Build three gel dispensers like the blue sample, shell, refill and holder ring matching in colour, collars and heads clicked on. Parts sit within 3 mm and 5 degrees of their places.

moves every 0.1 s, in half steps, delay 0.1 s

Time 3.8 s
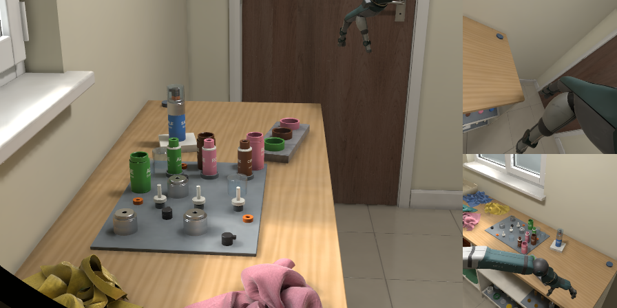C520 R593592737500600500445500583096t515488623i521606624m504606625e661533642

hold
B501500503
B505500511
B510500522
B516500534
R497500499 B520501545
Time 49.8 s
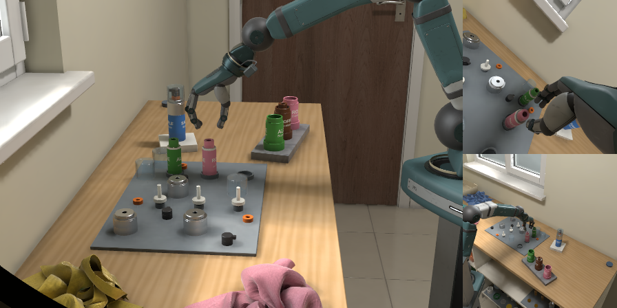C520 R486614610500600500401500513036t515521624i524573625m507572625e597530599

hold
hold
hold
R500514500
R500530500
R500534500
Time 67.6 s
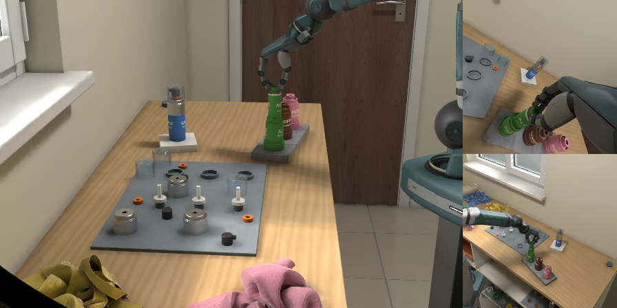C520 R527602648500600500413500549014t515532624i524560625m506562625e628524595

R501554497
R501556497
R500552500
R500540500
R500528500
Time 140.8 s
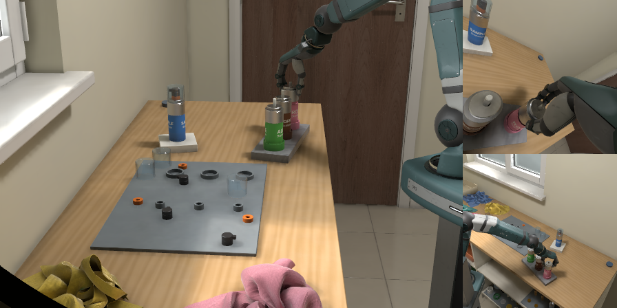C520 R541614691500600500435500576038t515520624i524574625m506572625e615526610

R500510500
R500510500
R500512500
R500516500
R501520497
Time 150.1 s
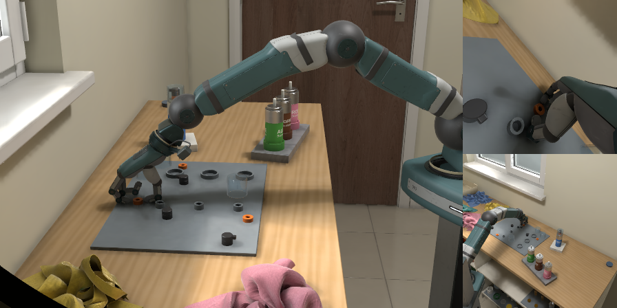C520 R448647572499600500400499490018t516523606i517570607m506544574e558562587

hold
Rt501504500i500495500
Ri501495500
Rt500502500i500495500
Rt500502500
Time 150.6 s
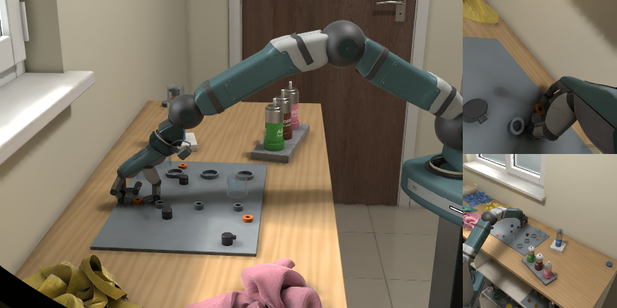C520 R448647572499600500400499490011t517528606i518564607m506544574e558562587

Rt500503500i500496500
Rt500503500i500495500
Rt500499500i500499500
Rt500501499i500498499m500500498
R501500502t501503498i501497498m500500497
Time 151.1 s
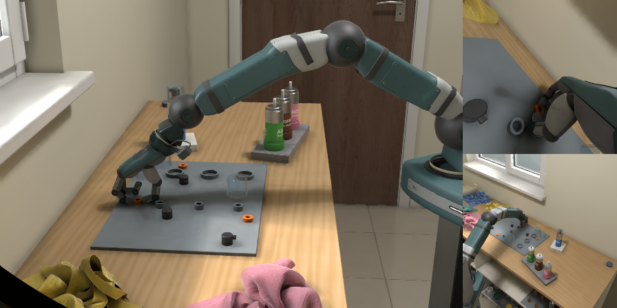C520 R448647572499600500400499490009t517529606i518562607m506544574e558562587

R501486502m500500497
R502468506t500504499i500496499m500500497
R507454523500502500500m500500497
R514450546500506500500m500500497
R523448570499512498500i501495498m500500497
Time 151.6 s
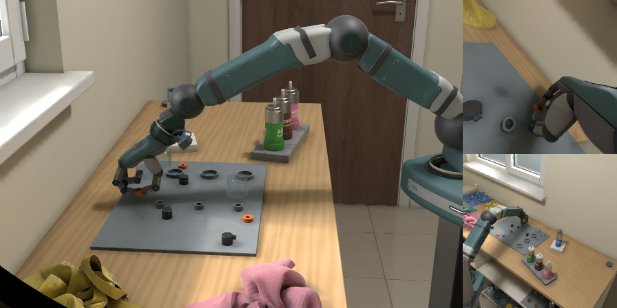C520 R449639577499600500400499492007t518531606i518562608m506544569e561557589

R532448588499514498500
R538452597500514500500m500500497
R540458598500516500500
R545460598499516498500m500500497
R549462599501516497500
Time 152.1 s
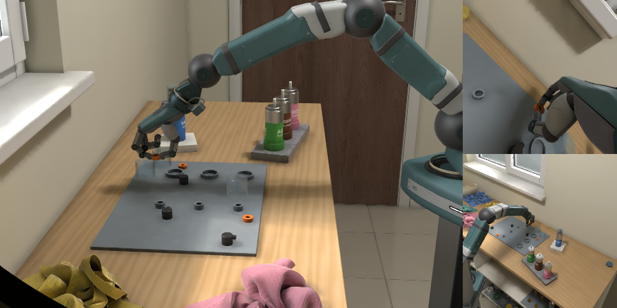C520 R459627600500600500400500506007t518531606i518562608m506544565e571546598

R553464597502516499500
R555466597500518500500m500501499
R559466595499518498500
R562466594501518497500
R565466590502518499500
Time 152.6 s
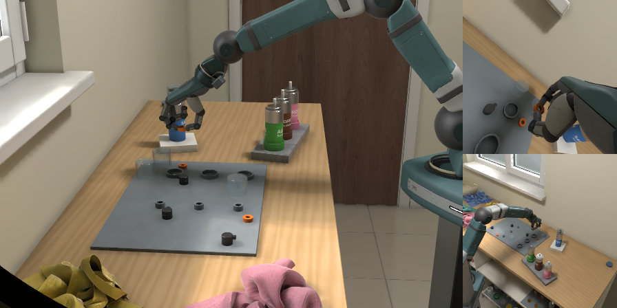C520 R473619623500600500402500521007t518531606i518562608m506545563e584537604

R569466589500518500500
R574468585500518500500
R578470583501518497500
R581470582501518497500
R582472578499520498500
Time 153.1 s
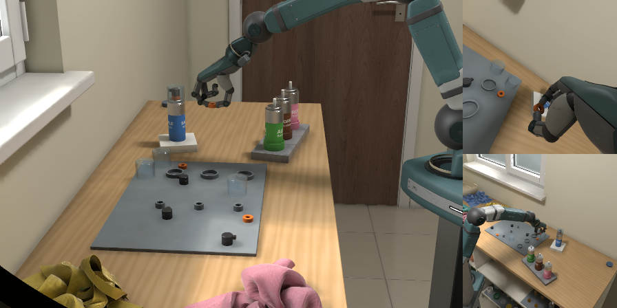C520 R492611644500600500407500536007t518531606i518562608m506545563e598530606

R587474573500520500500
R590474570500520500500
R595474566501520497500
R596478564501520497500
R598482558499520498500
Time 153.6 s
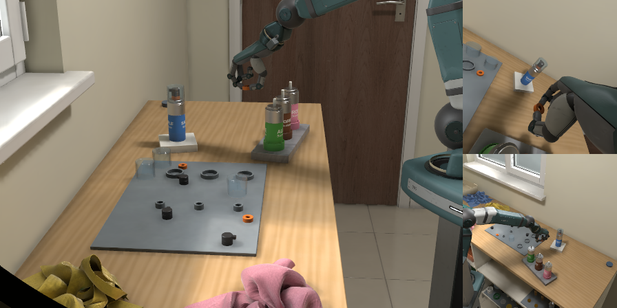C520 R514604660500600500415500553007t518531606i518562608m506545563e613526604

R596486553500520500500
R583496543500518500500
R566506532500514500500
R543518522499508498500
R524524512501504497500
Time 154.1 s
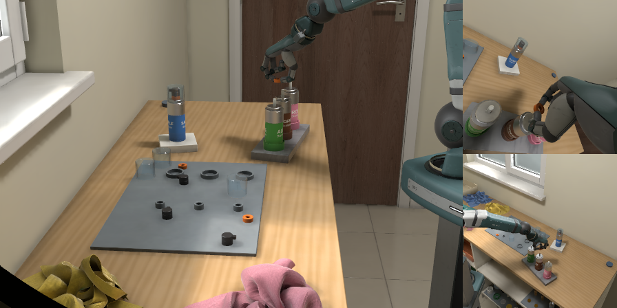C520 R533604669499600500423500564007t518531606i518562608m506545563e622524600

R509518507
R503506503
hold
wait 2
R501502502
R501506502
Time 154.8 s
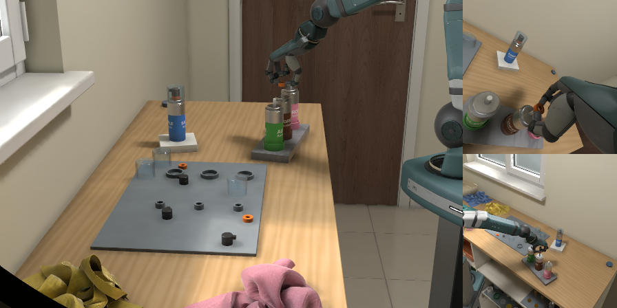C520 R534606669500600500423500564007t518531606i518562608m506545563e622524600

R501508502
R501506502500502500500
R501506502
R501508502
R500510500
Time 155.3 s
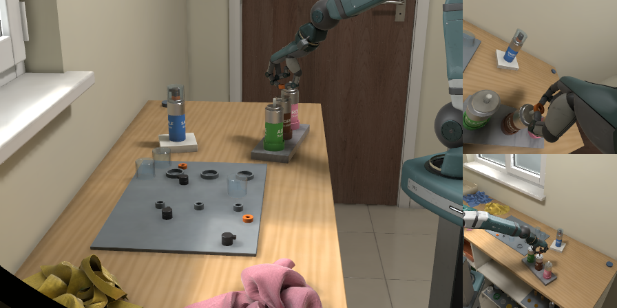C520 R534608670500600500424500565007t518531606i518562608m506545563e621524601

R500510500
R500508500
R500508500
R500510500
R500510500t499502499i501494497
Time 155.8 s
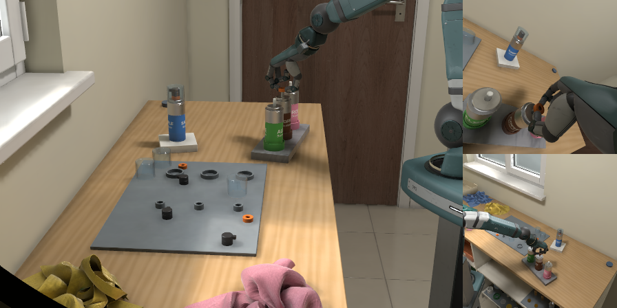C520 R534611670500600500424500565007t518531606i518562608m506545563e621524601

R500510500500500500500
R500510500
R499510498
R500510500
R500510500
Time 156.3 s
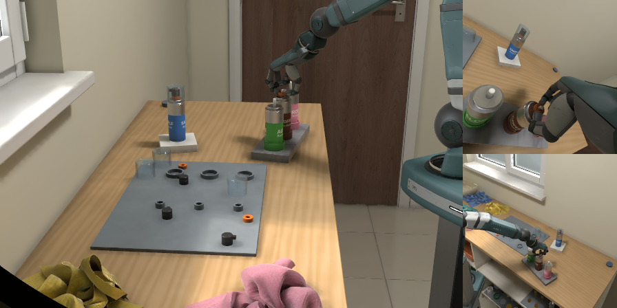C520 R534613670500600500424500565007t517531606i518562608m506545563e620524602

R500508500
hold
R502504499
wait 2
R500500500500500500500
hold
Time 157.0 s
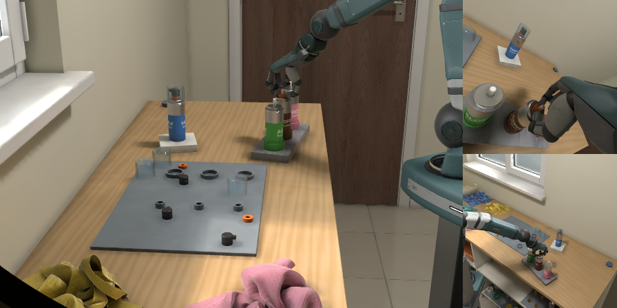C520 R534614670500600500424500565007t517531606i518562607m506545563e620524602

hold
hold
Rt499502499i501495498
Rt500501500i501498499
Rt500499500i500501500
Rt500497501i500503500
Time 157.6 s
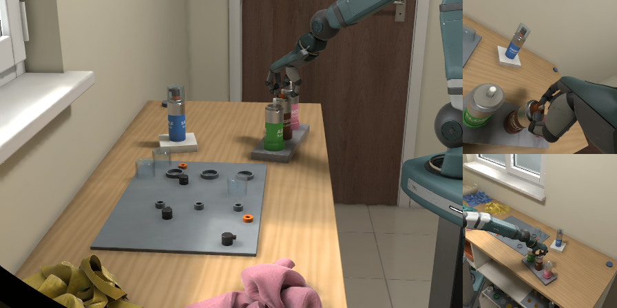C520 R534614670500600500424500565008t517530607i518563608m506545563e620524602

Rt500495500i499505500
hold
hold
hold
Rt499496500i499505500m500500502
R500486500t499497500m500499506
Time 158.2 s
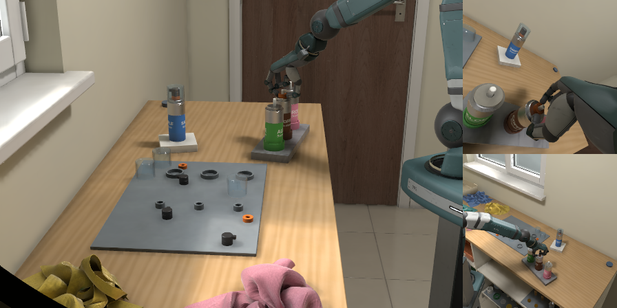C520 R534614670500600500424500565015t518526607i517567607m506545563e620524602

R499466498i499505500m500500506
R495456493500498500500i500501500m500500506
R487458484499494498500m500500506
R469468465499488498500i500499500
R454482443500482500500
